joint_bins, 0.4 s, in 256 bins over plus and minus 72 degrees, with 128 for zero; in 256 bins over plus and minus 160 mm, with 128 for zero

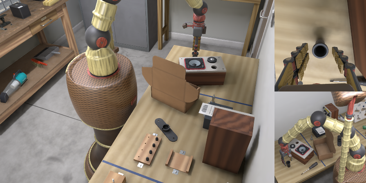R joints -49 26 30 83 0 41 40, 431 465 82, 0 -1 -100, 17 -99 1, 59. Torso joints 286. Base. Camera 692 -876 935, -35 66 -66, 91 41 -7

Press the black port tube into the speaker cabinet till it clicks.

128 128 128 128 128 128 127 36 128 128 128 128
